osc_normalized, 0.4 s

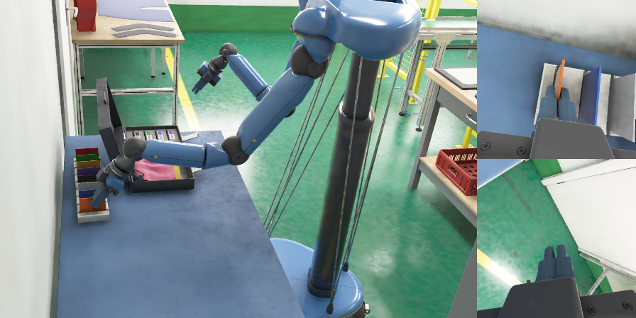R 522 -340 140, 57 0 -82, 82 0 57, 4. L 691 449 58, 53 22 -82, 39 -92 0, 6. Base. Camera 139 1868 1102, 7 -86 -50, -99 -12 8

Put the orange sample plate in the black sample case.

[0.000, 0.000, 0.000, 0.000, 0.000, 0.000, 0.85, -0.003, 0.014, 0.000, 0.000, 0.000, 0.000, 0.89, 0.000, 0.000, 0.000]
